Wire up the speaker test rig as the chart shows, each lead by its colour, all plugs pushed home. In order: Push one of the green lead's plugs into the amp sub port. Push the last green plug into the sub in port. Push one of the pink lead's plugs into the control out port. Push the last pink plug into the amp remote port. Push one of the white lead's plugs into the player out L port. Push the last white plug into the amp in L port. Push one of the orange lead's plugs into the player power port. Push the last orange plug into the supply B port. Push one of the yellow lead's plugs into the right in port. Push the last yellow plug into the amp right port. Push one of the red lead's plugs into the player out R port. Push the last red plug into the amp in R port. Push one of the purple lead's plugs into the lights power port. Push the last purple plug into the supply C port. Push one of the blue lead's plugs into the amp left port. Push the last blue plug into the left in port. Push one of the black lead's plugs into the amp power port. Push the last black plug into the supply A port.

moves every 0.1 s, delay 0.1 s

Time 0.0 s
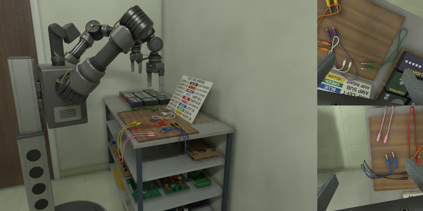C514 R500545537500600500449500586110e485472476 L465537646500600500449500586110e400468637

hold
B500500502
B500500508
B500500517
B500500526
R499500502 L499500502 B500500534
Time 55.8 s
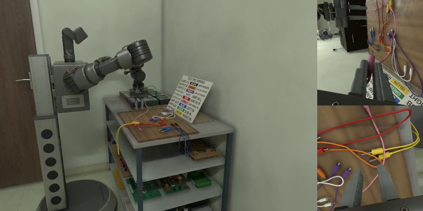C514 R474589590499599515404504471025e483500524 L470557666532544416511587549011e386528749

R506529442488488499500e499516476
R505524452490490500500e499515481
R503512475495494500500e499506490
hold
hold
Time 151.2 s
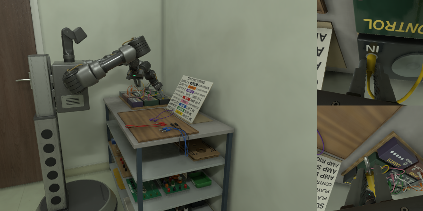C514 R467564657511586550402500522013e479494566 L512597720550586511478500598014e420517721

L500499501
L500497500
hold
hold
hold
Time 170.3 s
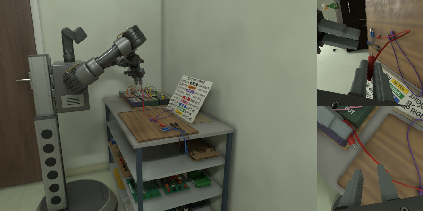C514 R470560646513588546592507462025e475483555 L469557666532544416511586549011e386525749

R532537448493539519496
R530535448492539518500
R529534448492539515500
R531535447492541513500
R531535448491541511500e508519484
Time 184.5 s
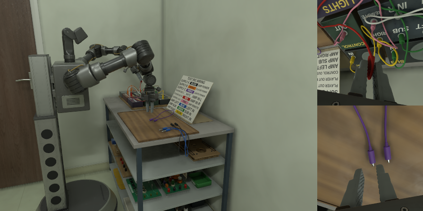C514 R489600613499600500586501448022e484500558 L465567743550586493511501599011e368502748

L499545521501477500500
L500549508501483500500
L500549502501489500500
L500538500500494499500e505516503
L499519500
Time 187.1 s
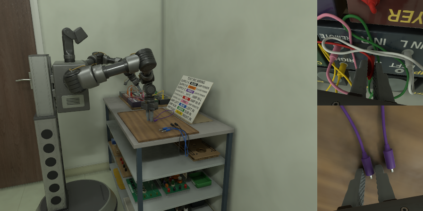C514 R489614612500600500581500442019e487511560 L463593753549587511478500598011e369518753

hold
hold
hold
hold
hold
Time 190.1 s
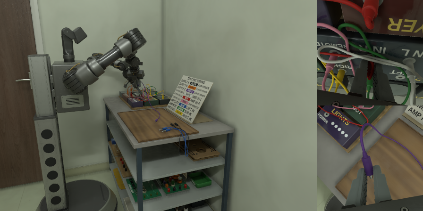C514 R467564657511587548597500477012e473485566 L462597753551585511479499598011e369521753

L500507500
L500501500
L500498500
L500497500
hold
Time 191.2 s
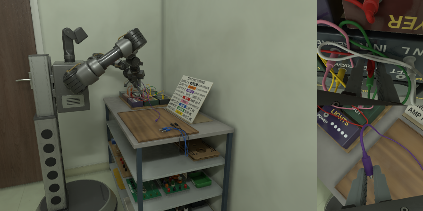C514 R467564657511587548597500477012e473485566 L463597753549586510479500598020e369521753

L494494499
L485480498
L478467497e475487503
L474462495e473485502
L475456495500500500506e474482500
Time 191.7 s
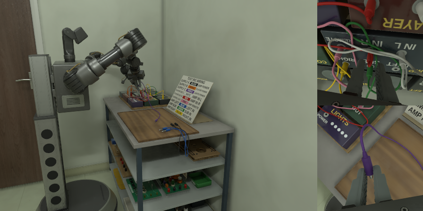C514 R467564657511587548597500477012e473485566 L456587752550586510479500598019e363518754

L476447495
L479444486496501501509
L485448471490503501500
L494461455482506501500
L504477441476509502500e505494498
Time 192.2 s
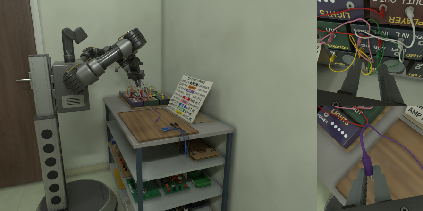C514 R467564657511587548597500477012e473485566 L446561742550586501482509598028e352509753

L511490434472511502500e512500499
L514494431470512502500e515507501
L513494430470512501500e516513502
L512493430470511501500
L512492431470511501500
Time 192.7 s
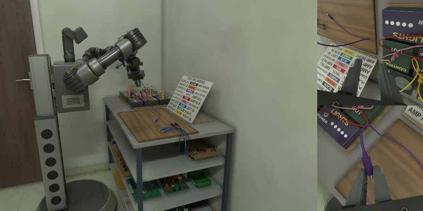C514 R467564657511587548597500477012e473485566 L453556708545575451500555584028e358510753

L512492433470512501500
L512495436474510501500
L513501441479508501500e531522496
L514508446486505500500e532516493
L514516451493502500500
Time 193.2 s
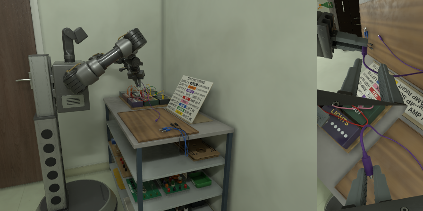C514 R467564657511587548597500477012e473485566 L460554676533546418510585552028e371521753

L511515464
L506508482
hold
L499500500
hold
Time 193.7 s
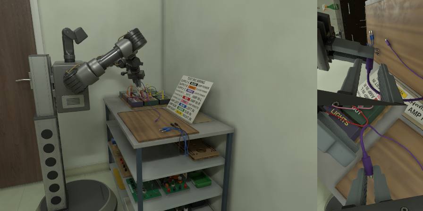C514 R467564657511587548597500477012e473485566 L464559664532543416511587549028e382525750

hold
R501500499499499500500 L506504493
R500500500497499500500 L511506487
L511506487
L507503493
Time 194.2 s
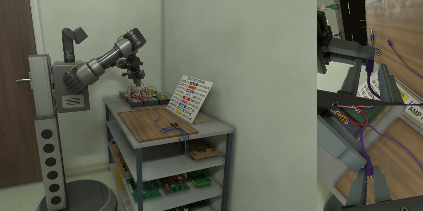C514 R467564657511588546598500478012e473484567 L467560661532543416511587549028e385526749

L503501497
hold
hold
L500500500500501500491
hold
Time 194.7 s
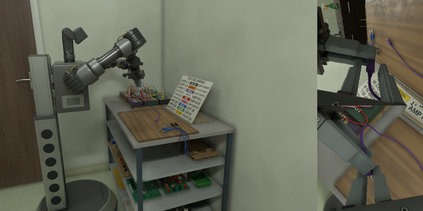C514 R467564657511588546598500478012e472484567 L469561660532543416511587549028e387526748

L500500499500500500500
hold
hold
hold
L499500500500500500481
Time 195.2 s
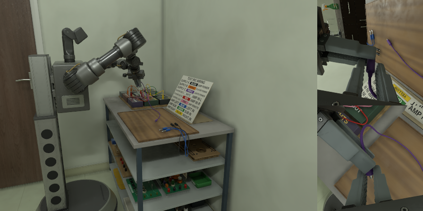C514 R467564657511588546598500478012e472484567 L469561660532543416511587549019e388526748

hold
hold
L500500500
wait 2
R500500499500500500516
hold
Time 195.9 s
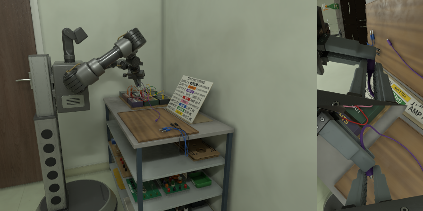C514 R467564657511588546598500478012e472484567 L469561660532543416511587548012e387527748

hold
hold
hold
hold
R499493496 L501495506
R498480487499500501500 L505489518
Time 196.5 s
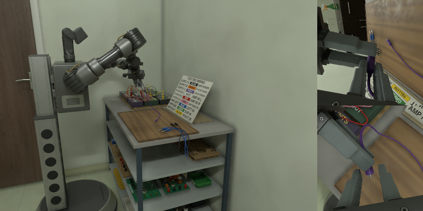C514 R467564657511588546598500478028e472484567 L469561660532543416511587549012e387526748

R505486475496499501500 L505487520
R517512463492499502500 L502492511
R527535457488499503497e512512483
R531543454487498504500e513515486
R530542455487498503497
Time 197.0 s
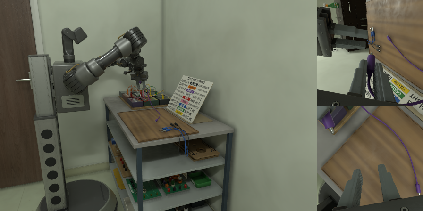C514 R475568641508593535598500480025e475484558 L470557666532543416511587549012e385525749

R528541455487499503500
R528541455486499503500
R529541456487498503500 L500500500
R530541456487498502500
R530541455487499502497
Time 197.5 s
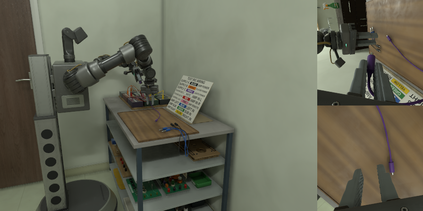C514 R491590618502599512599501483024e482494553 L470557666532543416511587549012e385525749

R523531464489499502497
R511515482
hold
hold
hold
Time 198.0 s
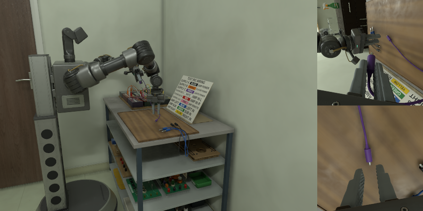C514 R499601607500600500599500484021e485501554 L470557666532543416511587549012e385525749

hold
R499514499500504500500
R498526499500508500500
R498528499500507500500
R500522500500504499500e507520500
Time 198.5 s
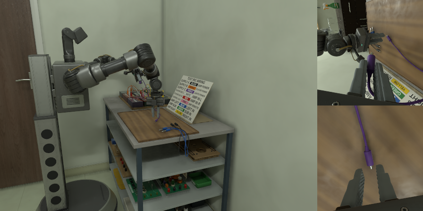C514 R499607606500600500597500478021e486505554 L470557666532543416511587549012e385525749

R500517500e506519499
R499513499e505517498
R499507499
hold
hold
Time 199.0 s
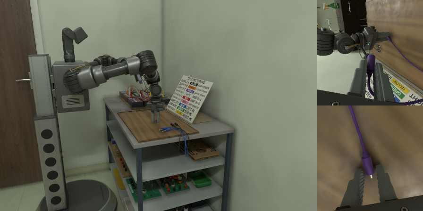C514 R499614606501600500597499475021e489513554 L470557666532543416511587549012e385525749

hold
hold
R500500500500500500479
hold
hold
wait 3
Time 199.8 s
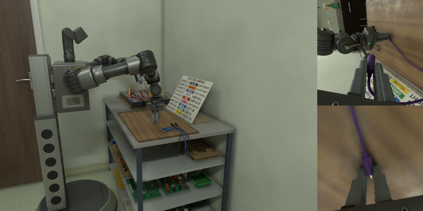C514 R499614606501600500597499475012e489513554 L470557666532543416511587549012e385525749

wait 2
R500481501 L492505522517503494500
R498461504501500500500 L484511546534505488500e480455499
R492450513504500499500 L479510558542506485500e475448497
R485452522507500498500 L479510559543506485500e476457496
R482454532510499498500 L481510562543505486500e476464496
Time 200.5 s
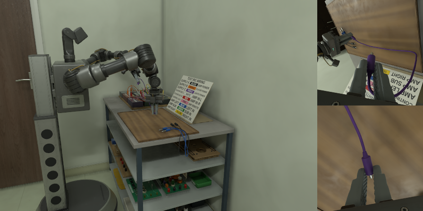C514 R496599610502600504597499475012e487505552 L463561684536571440527554580012e379512748

R480457537511499498500 L482510564540501489500
R478457539512499497500 L481508566531491493500
R476458539512500497500 L479509564520481496500
R471464540512500497500 L481519554510474499500e478506507
R465473543513499497500 L486532541504471500500
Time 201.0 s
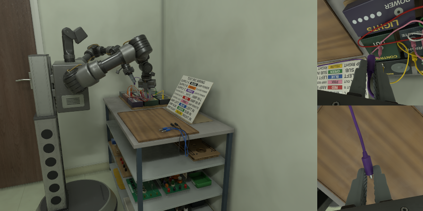C514 R484576629506597524597500476012e482493552 L452566716549586490517502599012e364502749

R461483543513499497500 L494543524501474500500
R462488543512499497500e493494523 L498548510501480500500
R476484547512499497500e492494525 L499548503501487500500
R491478549512499497500e493496522 L499544501500492500500
R500483532508500498500 L499528500
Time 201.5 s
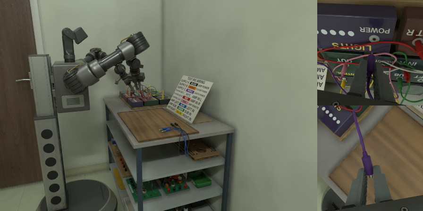C514 R467567652510589545598500478012e477489562 L449589725549587510481500598012e367510751

R500493512504500499500
L500500499500499500500
hold
R501500499 L500499499500500500500
hold
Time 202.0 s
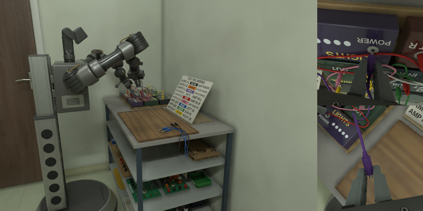C514 R467563657511586550598500478012e476489565 L449594724549587511478500598012e369513752

L500500501
L503501501
L505502502
L503502501
L499501500
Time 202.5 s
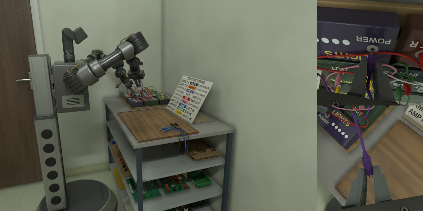C514 R467564657511586549598500478012e476489565 L450594725549587510479500598012e369514752

L496500498
L496499498
L497501498
L499505499
L500511500
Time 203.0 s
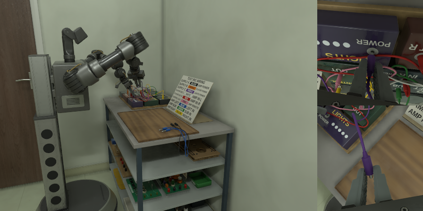C514 R467564657511586549598500478012e476489565 L449595724549587510479500598012e369514752

L500514499
L500514499
L500513500e503504500
R501501501 L500510500e503500499
L500509500e504502499
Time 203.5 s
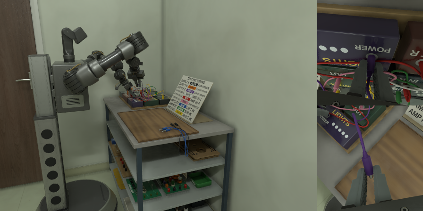C514 R467563657511586550598500478012e476489565 L449597725550586511478500598012e369516752

L500503500e502500499
L500498500
L500496499
hold
hold
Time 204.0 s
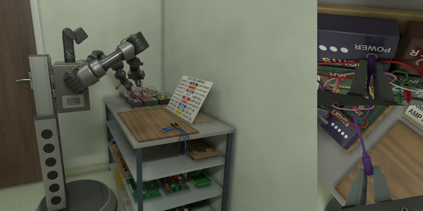C514 R467564658511586549598500478012e476489565 L449597725548587510479500598012e370515752

hold
L500496499500500499510
L500496499501500499509
hold
hold
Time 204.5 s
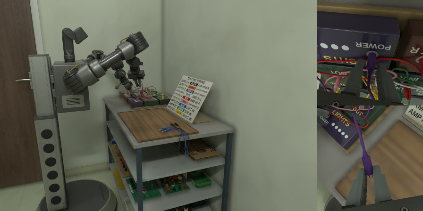C514 R467564657511586549598500478012e476489565 L449596724549586511479500598022e370514752

L498499500
L489487499
L480471496
L474460494
L474455494500500501505e473478499
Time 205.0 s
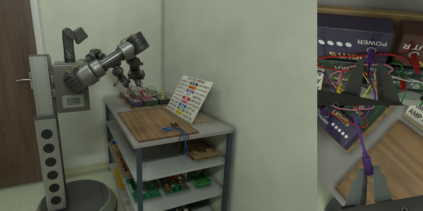C514 R467564657511586549598500478012e476489565 L444588723549586511479500598021e365512752

L475447494499500501500e469474497
L479441491496501501507e470475494
L492447476486505501500e476485496
L508458460475510502500e488497500
L525473446464514502500e504510504
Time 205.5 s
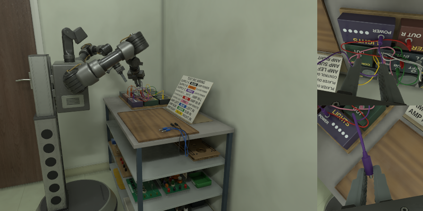C514 R467564657511586549598500478012e476489565 L435562715549587497483513598028e351501750

L536484440458516502500e520520506
L541489438455517502500e532527506
L540489439456516501500e540532504
L535493441463514500500e543533501
L530500445471510500500e544531497
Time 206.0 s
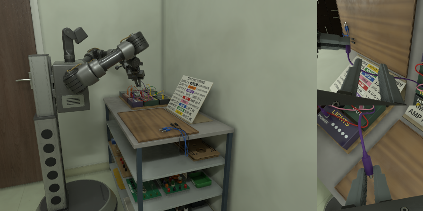C514 R467564657511586549598500478012e476489565 L455554685538560429506575566028e362510752

L523510449483506500500
L518516455492502499500
L510512471
L503505489
hold
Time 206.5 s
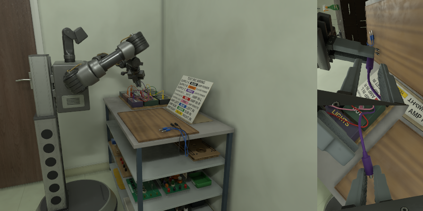C514 R467564657511586549598500478012e476489565 L465558664532543416511587549028e381521750

hold
hold
R501499500502500500500 L506503493
R500499500503500499500 L511506487
L511506487
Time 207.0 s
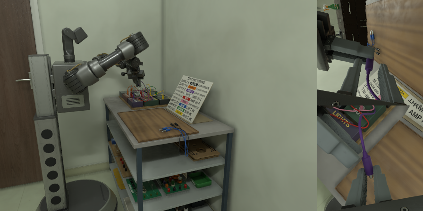C514 R467563658511585551598500478012e476489565 L466559663533543416512587548028e382521749

R500500500501500500500 L507503492
L503501497500500500500
hold
hold
L500500499500500500491
hold
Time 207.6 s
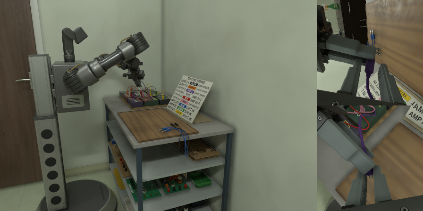C514 R467563658512585552598500478012e477489564 L469560660532543416512587548028e387522747

L500500500
hold
L500500500500500500481
hold
hold
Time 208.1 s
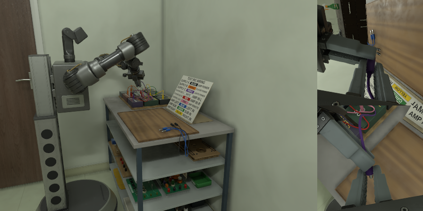C514 R467564658511585552598500478012e477490564 L469560660532543416512587548013e387522747

hold
hold
hold
R500499499500500500516
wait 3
R499493495 L501495506501500500500
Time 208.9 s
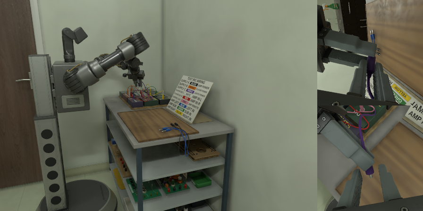C514 R467563657511585552598500478028e477489564 L469561660532543416511587548012e387522747

R497481487 L504488517
R503484473498503501500 L505477529503501499500e489483502
R514502458495507503500 L503466538508501497500e484469500
R525518448493510505500 L503457543512502496500
R529526445492511506500 L503455545513502496500
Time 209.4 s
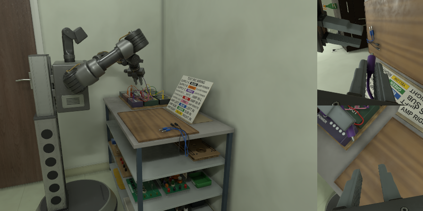C514 R469559647513587549596501473028e477486555 L470552671532547418514584553012e383515748

R529527445492511506497e508512466 L502455545514502496500
R528527446491511505500e506511467 L500456547515502495500
R527526446491511505500e505513469 L495462551516503494500
R527526446491511506500e504514470 L487474555518503494500
R528526446492512506500e503514471 L479488559520503494500
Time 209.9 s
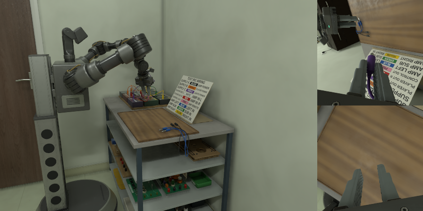C514 R485573619512594533589505454025e482493537 L469530696534563430522567571012e376495742

R528526446492512505500e502514473 L472503559521503493500e473479495
R527526446491511505500 L468513559522503493500e473495504
R527526446491511505500 L466518559521503493500e475506510
R528526447491511505500 L466519559521502494500e474510512
R527526447491511505500 L467520558520501495500e473514513
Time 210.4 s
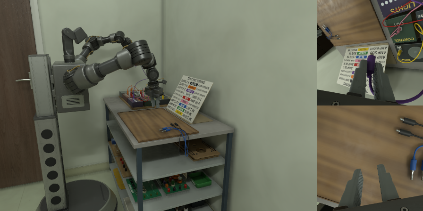C514 R501587591507598516577505436025e483501522 L454530726540579454532534588012e362487742

R527525446492511505497 L468521558519498496500
R527525446492511505500 L470523557516494497500
R521520457493509504500 L472526557513488498500
R510510479 L475529558509482499500
L477533559506476500500
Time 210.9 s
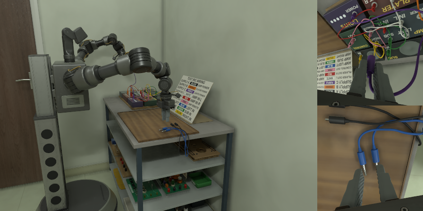C514 R515600565500600501563501423022e485509516 L437541754548586482526505596012e346497748

L478533558503473500500
R500499501 L479535557502470500500
L480536555501468500500
L482540550501466500500
L485544540501463501500
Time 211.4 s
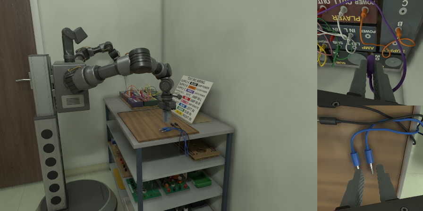C514 R516600564500600500563500422022e485509516 L425559784549586510478501598012e337511753

L488549528501461501500e503526506
L493550515501461500500e509520505
L495551507501466500500
L498548502501476500500
L498538500500486500500
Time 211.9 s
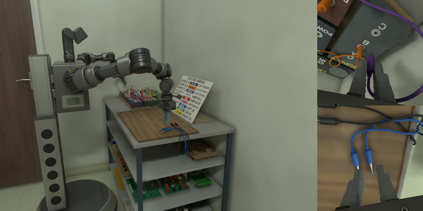C514 R516600564500600500563500422022e485509516 L420583797532587538423500564012e339521755

L499519500e504511502
Le500507501
hold
hold
hold
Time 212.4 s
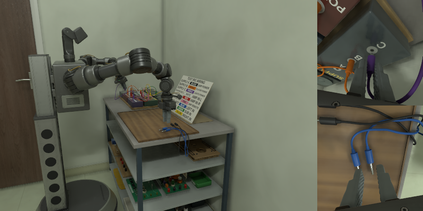C514 R516600564500600500563500422022e485509516 L419593797527587542416500554012e342525756

hold
hold
hold
hold
hold
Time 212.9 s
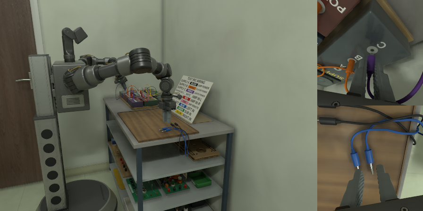C514 R516600564500600500563500422022e485509516 L419593797527587542416500554012e342525756

hold
hold
hold
R499513498500503500500 L500502500
R498525497500505500497 L500505500501500499500
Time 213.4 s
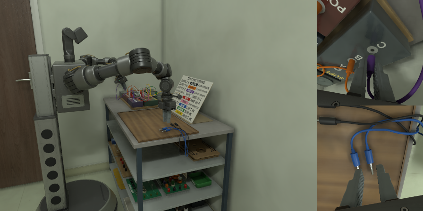C514 R516600564500600500563500422022e485509516 L419593797527587542416500554012e342525756

R498528497500504500500 L500508500
R499522499500502500500 L501509499
R499517499 L500512500
R499513500 L500516500
R500508501 L499516500
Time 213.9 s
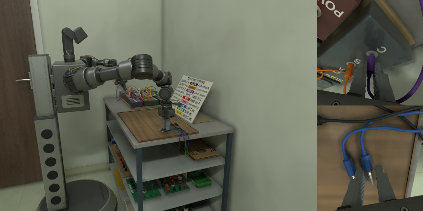C514 R515612563500600500558500419019e487516516 L419596797528586544416500554012e341526756

L499513500498500501500
hold
R501500501
hold
R501500501500500500481
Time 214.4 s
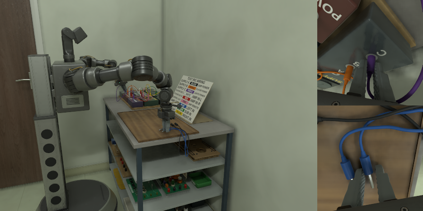C514 R515614563500600500558500419019e487518516 L419598797528585544416500554012e341527756

hold
hold
hold
L500509499
L500504499
